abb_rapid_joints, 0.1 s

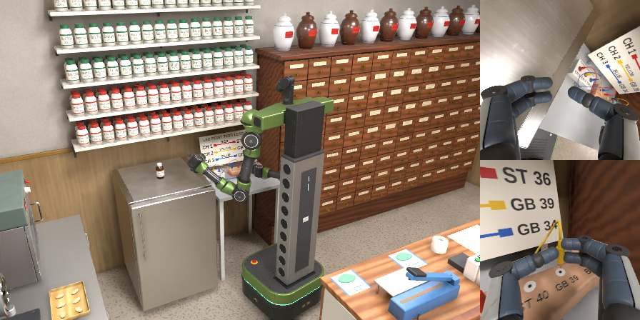R joints -25 -8 96 95 24 -7, 596 -169 91, 77 -63 -1, -63 -77 8, 3, tips 0 -10 126, 12 10 129, -12 11 130. L joints 45 5 125 81 -100 100, 496 359 214, 65 -24 -73, 26 -83 50, 21, tips 0 20 130, 12 -18 130, -12 -18 131. Torso joints 500. Base. Camera -1659 1605 1385, 73 -54 -41, -60 -80 0
T_ROB_R: MoveAbsJ [-25.0,-7.7,96.3,95.0,24.5,-7.3], vmax, fine, tool0;
T_ROB_R: g_MoveTo 3.4;
T_ROB_R: Set_thumb [0.0,-10.2,126.5];
T_ROB_R: Set_index [11.5,9.9,128.6];
T_ROB_R: Set_middle [-11.5,10.9,129.9];
T_ROB_L: MoveAbsJ [44.6,4.6,125.5,80.6,-100.1,99.8], vmax, fine, tool0;
T_ROB_L: g_MoveTo 20.7;
T_ROB_L: Set_thumb [0.0,19.6,129.6];
T_ROB_L: Set_index [11.5,-18.4,130.3];
T_ROB_L: Set_middle [-11.5,-18.1,130.6];
Set_torso [499.8];
Set_base [0.0,0.0,0.0];

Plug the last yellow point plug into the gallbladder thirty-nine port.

T_ROB_R: MoveAbsJ [-23.7,-7.1,95.3,94.8,23.2,-7.4], vmax, fine, tool0;
T_ROB_R: g_MoveTo 0.0;
T_ROB_R: Set_thumb [0.0,2.4,118.9];
T_ROB_R: Set_index [11.5,1.2,124.3];
T_ROB_R: Set_middle [-11.5,-0.8,123.6];
T_ROB_L: g_MoveTo 20.5;
T_ROB_L: Set_thumb [0.0,19.8,129.6];
T_ROB_L: Set_index [11.5,-19.0,130.7];
T_ROB_L: Set_middle [-11.5,-18.4,130.8];
Set_base [0.1,0.0,0.0];
